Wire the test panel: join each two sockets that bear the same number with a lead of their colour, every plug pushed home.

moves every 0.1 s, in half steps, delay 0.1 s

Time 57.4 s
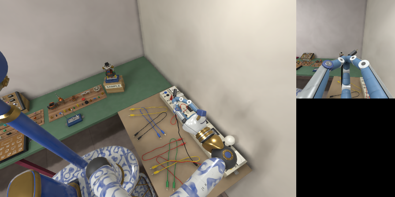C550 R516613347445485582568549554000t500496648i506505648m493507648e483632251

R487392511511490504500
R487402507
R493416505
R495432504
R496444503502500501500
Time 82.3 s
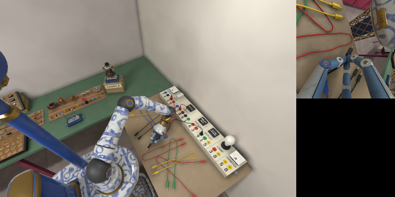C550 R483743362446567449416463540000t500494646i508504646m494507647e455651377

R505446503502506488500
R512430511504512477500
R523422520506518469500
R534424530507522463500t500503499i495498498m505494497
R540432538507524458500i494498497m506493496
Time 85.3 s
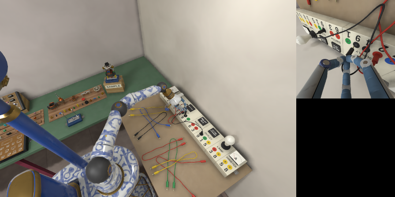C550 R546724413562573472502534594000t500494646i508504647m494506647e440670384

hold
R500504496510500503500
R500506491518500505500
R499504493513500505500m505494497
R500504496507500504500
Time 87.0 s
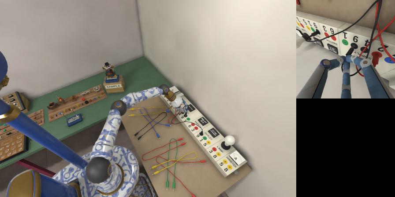C550 R547727412560578480500525597000t500494647i508504647m495506648e440668384

R497506498
hold
hold
R500502500
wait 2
R500506500t500505497i493497496m507493495
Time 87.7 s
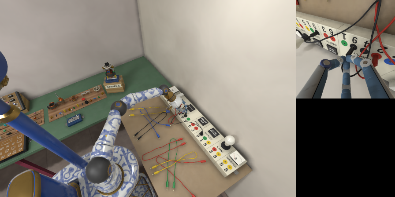C550 R547728412560578480500525597000t500494647i508504647m494506648e440669384

R500510500t500509495i489495494m511490492
R500510500501500503500t500511494i486493492m514489490
R500510500501500507500t500512494i485492491m515488489
R503508499502498517500t500513493i484491489m517487487
R503508499503498527500
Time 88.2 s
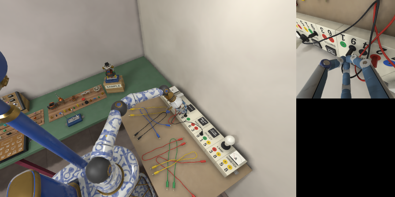C550 R547730412558579480500525597000t500494646i507503646m495506647e441669383

R502510501502498529500
R502512501503498524500
R502516501502498517500t500509495i489494493m512491492
R500522500t500505498i494497497m507494496
R501528498
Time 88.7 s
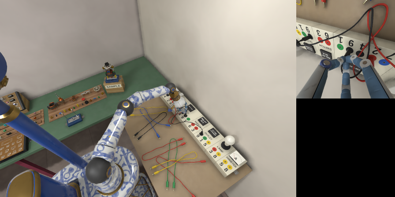C550 R547731412542589483493522597000t500494646i507503646m495504646e452664380

R503530499
R503528499t500506497
R503528499
hold
hold
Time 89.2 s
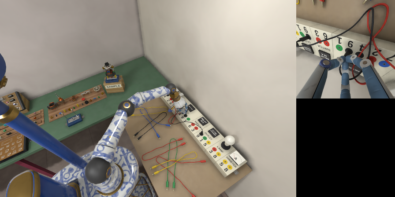C550 R547732412542589483493522597000t500493646i507504646m493503647e453665380

hold
hold
R505504496
R505492496m509495495
R504488497t500501498i497498497m504497496
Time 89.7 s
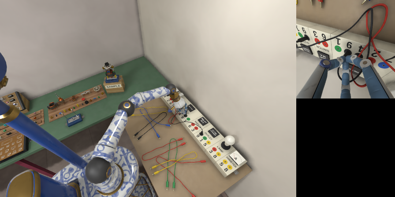C550 R547733412541590483493522597000t500494646i507504646m493504647e453665380

R504488497t500493500i504502499m496501498
R501486498t500488501i508505500m490504500
R497484501t500488501m490505501
R496488503m491504501
Rt500498500m494503501
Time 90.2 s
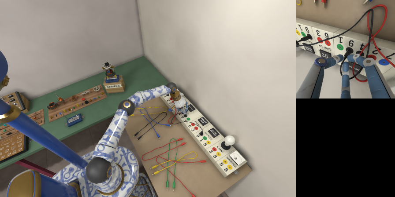C550 R547730412540590483493522597015t500484647i513508646m488508646e453663380

Rm495502500
Ri501500500
Rm498501500
hold
Rm500500501e501492498
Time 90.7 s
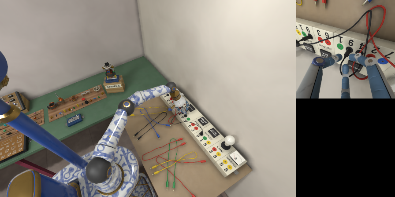C550 R547729412540590483493522597022t500481647i516509646m482510646e453663380

Re503480495
Rm501499501e512466491
Rm502499500e516462488
R500498500e518464487
Rm502499499e519468486
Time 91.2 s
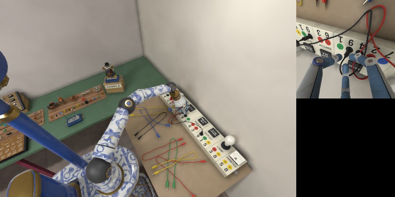C550 R547730412540590483493522597022t500481647i516509646m483510647e455657379

Re519472486
R500498500e514478487
Re508488493
hold
hold
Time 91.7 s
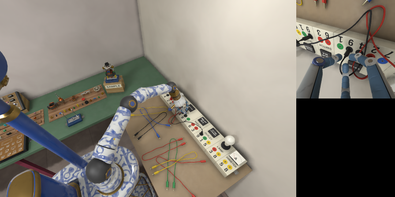C550 R547729412540590483493522597021t500481647i516509646m484509646e459650375

R490472492e477480501
R479444479e456460505
R468440455496492507500e444448501
R463452431490482515500e447446496
R462466420486474522500e459452491
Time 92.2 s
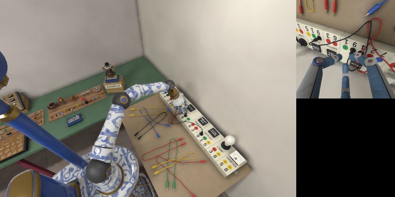C550 R541719405538591483487523596021t500481647i516509646m484509646e451643376

R466478417483468527500e475466491
R469488419481464531500e491474491
R472496423480462532500
R475500426480462532500
R476502427480460532500e514490492
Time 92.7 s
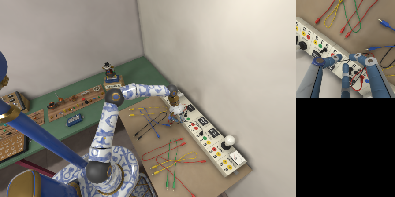C550 R531715384519596478450529582021t500481647i516509646m484509646e445632373

R477504430480460532500e510504499
R475506434480462532500e511510501
R475508434480462532500e510512503
R477510435480460532500e507518508
R477510435480460532500e503528515
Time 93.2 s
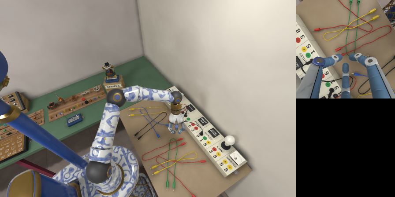C550 R524716365500594465417520552021t500481647i516509646m484509646e448631371

R477512435480460532500e498536520
R477514435480462532500e497534517
R475516434478462531500e496532516
R475520434480460532500e489540519
R475524434481462531500e485550524
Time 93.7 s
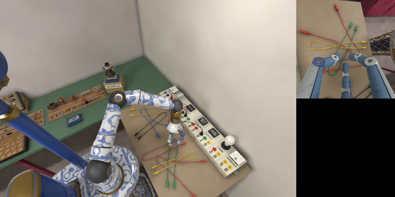C550 R517720346489584447401497516021t500481647i516509646m484509646e447639376

R474530428481462531500e479560525
R474534428481462531500e477566524
R475544426482464529500e480562519
R476552427484468525500e489548512
R479556438491480516500e499534506
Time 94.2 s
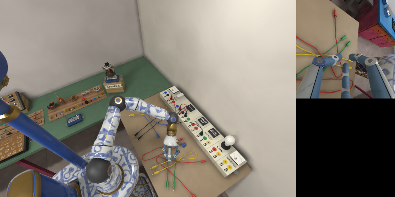C550 R510730325488570430406469484021t500481647i516509646m484509646e442654382

R484556450496492507500
R492546466
R496534479
R499520490
R499508497
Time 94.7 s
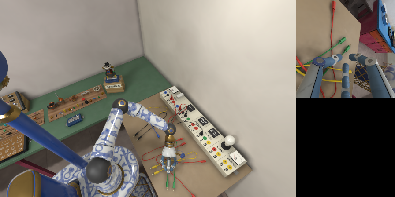C550 R507742315489567427409463480021t500481647i516509646m484509646e444662382

R500502500
hold
hold
R494510485500498500500
R487522470
R484530466500496500500
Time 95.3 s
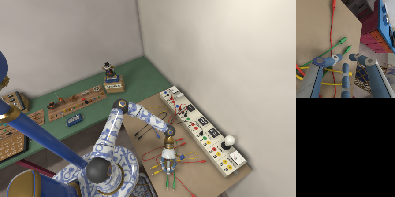C550 R506744312490567427410463479021t500481647i516509646m484509646e444663382

R487536470
R492536477
R496530486
R498520495
R497514498t500501501i498499500m502499500
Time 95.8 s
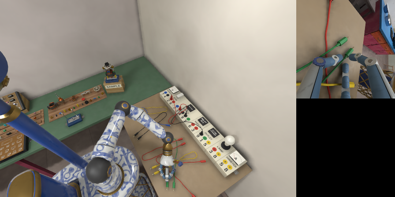C550 R504752306491567426410463477019t500484645i516509646m485509646e446668382

R497514498t500502501i496498500m503497500
R497514498t500501502i496498500
R498512499t500500502i496498500m501497501
R498512499t500499503i496498500m500496502
Rt500499503i496498500m500496501
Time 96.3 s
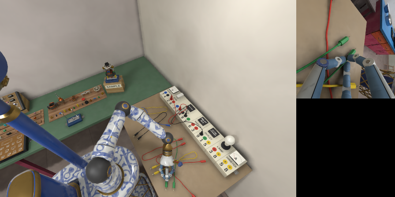C550 R504754306491567426410463477006t500493643i512507647m492509645e446669382

Rt500499503i496497500m500495501
Rt500500503i500500499m501495501
Rt500496502i500500499
R497510496500500500500t500498501i495497498m501495499
Rt500501499i490494496m505492496
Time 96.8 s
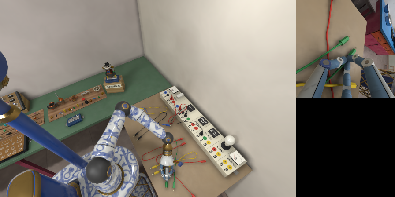C550 R504754307491567426410463477002t500495645i510506647m494509647e446669382

R497510496
R497504494m505492496
R498494492
R499478490
R499462490t500503499
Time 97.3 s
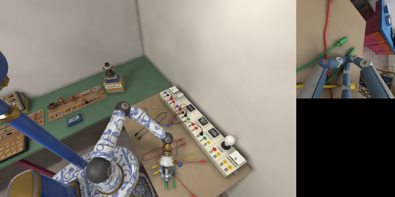C550 R503753305491567426410463477000t500494645i507504646m494507647e446669382

R499458490
R499460490t500501500i496498498m503495497
R499472493m502495498
R500486496
hold
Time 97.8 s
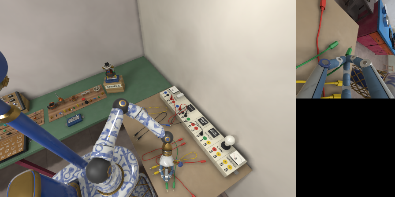C550 R503743303491567427410463477001t500493645i507504647m493507647e445662382

hold
R500500500
hold
R501496503m503495497
R508476511502502501500t500502499i495498497
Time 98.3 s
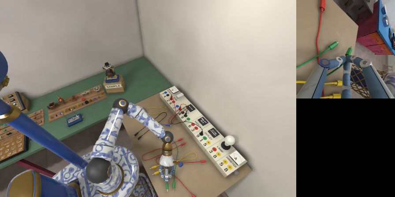C550 R503743303491567426410463477001t500493646i507504647m493507647e445661382

R516454520505508503500m504495497
R524434527511518509500
R528424532517526511500t500503499i494497497
R532418536522532514500i493496496m505494496
R531414538525536516500t500505498i492496495m506493495
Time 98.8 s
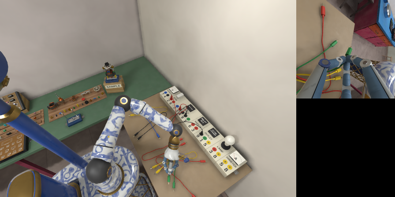C550 R508727311476573436410459487000t500493645i507504646m493507647e451651378

R532416536527540517500i491495495m508493495
R532420534527540517500t500506497i490495494m508492494
R530422533527540517500t500507497i489494494m509491494
R528424532529542518500
R528428532529544518500
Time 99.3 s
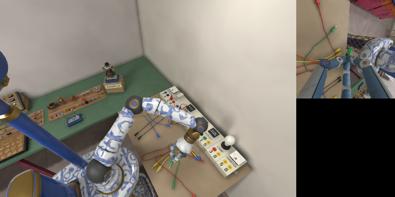C550 R516705322447579470416447508000t500494645i506504646m494507646e471636363

R526432531529544518500i489494493m510491493
R525434530531542519500e554450399
R524436527531542517500e547418357
R522434526530542516500e535422339
R521430528530542516500e524444346
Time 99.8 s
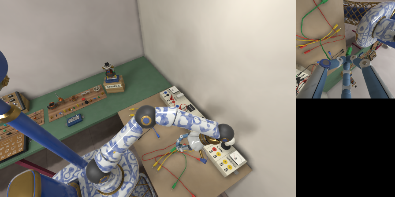C550 R523687331431571515432430522000t500494646i506504646m494507647e487624338

R523428529531544515500e514466368
R523428529532546516500e504480397
R520428530531544517500e498486430
R520428530531544517500e491482447
R519430527531544517500e484480450
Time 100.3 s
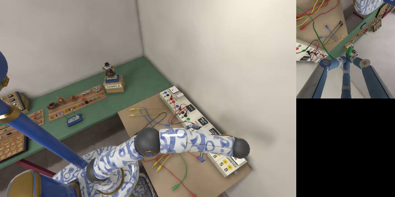C550 R529667340437551558453415524000t500494646i506504646m494507647e490615306

R519428527533544518500e478476449
R517428528532542520500e472472459
R517428528531542519500e466468474
R517426528530544516500
R517424528530542516500
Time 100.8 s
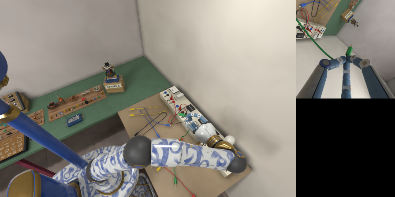C550 R534647348461521590476404512000t500494646i506504646m494507647e483608296

R517420528531542519500
R515420527529540518500
R513416526528540516500
R513410526528540516500
R513406526526538515500
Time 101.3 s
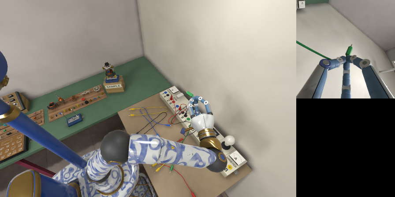C550 R540623356498492600493401492000t500494646i506504646m494507646e468597295

R511402525524534514500
R511394522519526511500
R510392519510514506500
R509396517505508503500
R506408510
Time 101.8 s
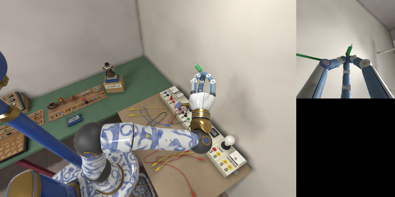C550 R544595362522477595498403477000t500494646i506504646m494507646e452590299

R502424505
R503440504
R502458501
R500470500
R500482500
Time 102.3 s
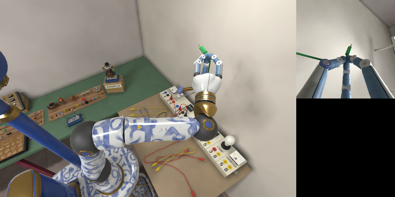C550 R545578364523477595499403477000t500494646i506504646m494507646e449589300

R500490500
hold
hold
hold
hold
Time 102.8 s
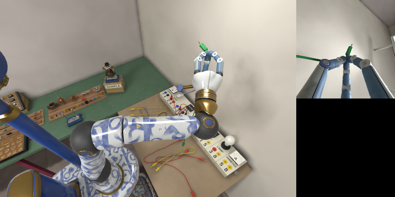C550 R545576364523477595498403477000t500494646i506504646m494507646e449589300

hold
hold
hold
hold
hold
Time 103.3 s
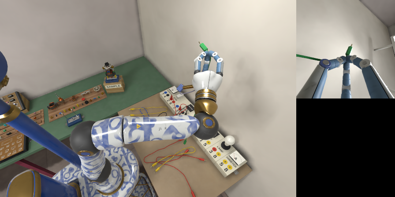C550 R545576364523477595498403477000t500494646i506504646m494507646e449589300

hold
hold
hold
hold
hold
